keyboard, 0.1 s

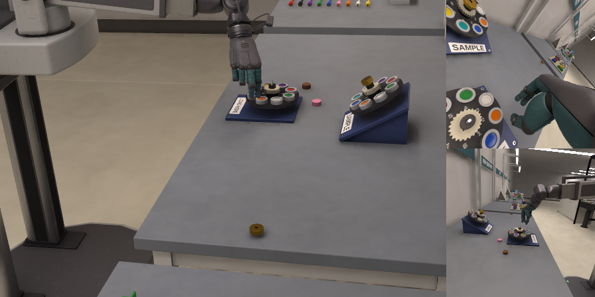R 29 738 1787, -1 100 0, 16 1 -99, 26, tips 15 28 122, 24 69 124, 6 68 123, -9 31 79, -18 32 70. Base. Camera 831, -3 45 89, 100 7 0

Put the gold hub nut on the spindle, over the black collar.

> a1 s29 q1 z11
